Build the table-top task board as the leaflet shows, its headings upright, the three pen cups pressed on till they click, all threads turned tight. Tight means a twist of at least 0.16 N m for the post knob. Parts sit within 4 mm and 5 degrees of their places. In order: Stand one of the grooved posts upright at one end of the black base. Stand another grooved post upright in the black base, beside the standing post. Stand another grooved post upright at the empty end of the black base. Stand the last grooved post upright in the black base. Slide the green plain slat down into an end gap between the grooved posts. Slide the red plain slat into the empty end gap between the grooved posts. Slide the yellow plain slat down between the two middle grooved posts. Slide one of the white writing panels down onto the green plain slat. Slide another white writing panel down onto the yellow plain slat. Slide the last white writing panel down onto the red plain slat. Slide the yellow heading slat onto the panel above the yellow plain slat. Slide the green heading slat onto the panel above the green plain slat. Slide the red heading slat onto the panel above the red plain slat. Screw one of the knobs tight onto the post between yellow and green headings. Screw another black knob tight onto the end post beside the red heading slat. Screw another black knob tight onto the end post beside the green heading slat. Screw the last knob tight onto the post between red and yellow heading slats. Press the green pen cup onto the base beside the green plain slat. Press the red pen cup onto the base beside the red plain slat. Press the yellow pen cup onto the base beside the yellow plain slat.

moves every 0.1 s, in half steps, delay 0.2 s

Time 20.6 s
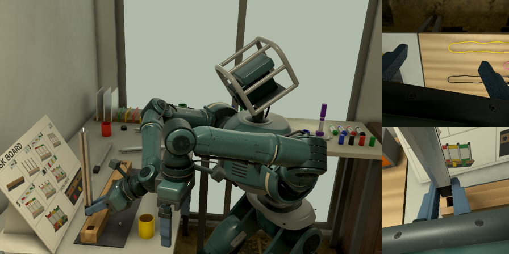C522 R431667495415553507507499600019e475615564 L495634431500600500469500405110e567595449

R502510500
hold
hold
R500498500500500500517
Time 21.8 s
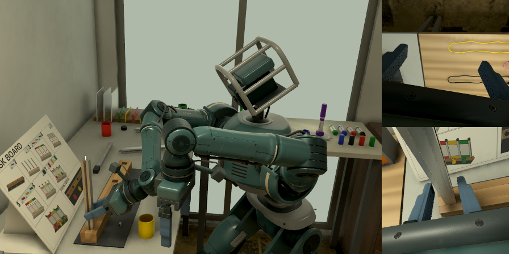C522 R431669495415553507507499600036e475616563 L495634431500600500469500405110e567595449

R536476498
R545468502
R543464515
R530464542495502497500
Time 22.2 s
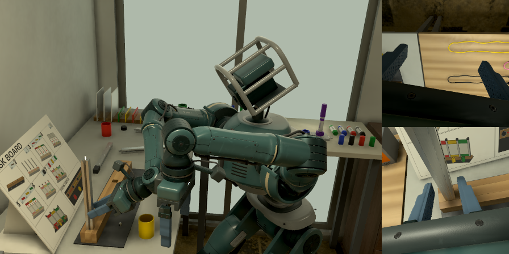C522 R435667495415553506507499600036e476614563 L495634431500600500469500405110e567595449

R516468566488506490500
R503482562467514475500
R494496546448522458500
R488504535440532447500
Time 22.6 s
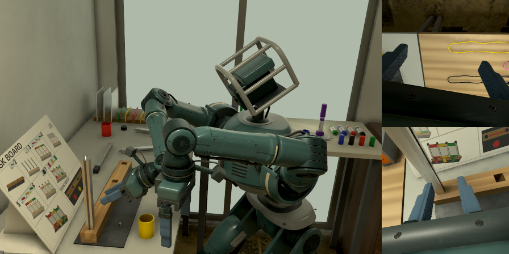C522 R442659503417556506509503600036e474606571 L495634431500600500469500405110e567595449

R485504531439538441500
R482506527443542439500
R480506526448544436500
R479506522454546433500
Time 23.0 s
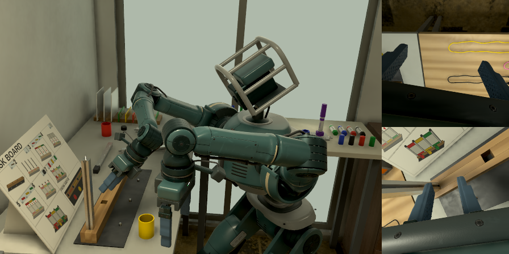C522 R440659512443581491538536585036e462609591 L495634431500600500469500405110e567595449

R477504520460546432500
R477506518468546430500
R477506518474544433500
R475510521484530452500
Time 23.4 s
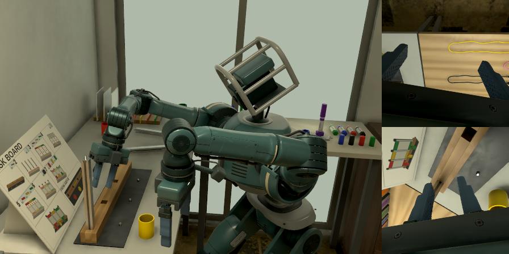C522 R436660517481594472581531550036e455620606 L495634431500600500469500405110e567595449

R473514523491518471500
R484510515
R495504505500502498500
hold
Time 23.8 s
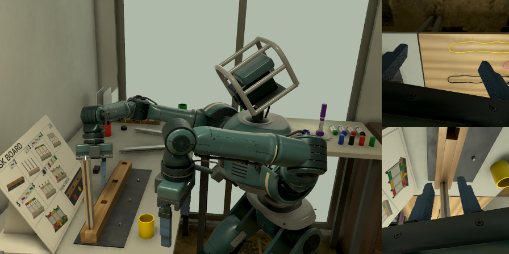C522 R430662522509591460597502525036e453628612 L495634431500600500469500405110e567595449

hold
B500500499
B497498490
B493494473
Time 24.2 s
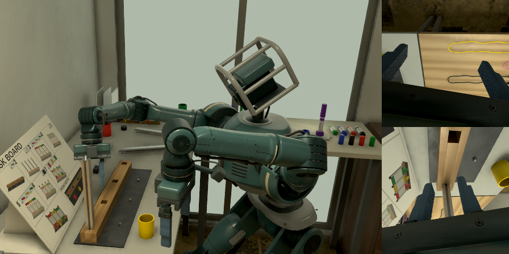C522 R430663522509591459597501524036e453629613 L495634431500600500469500405110e567595449

B488490456
B485488445
B483487440
B484487442
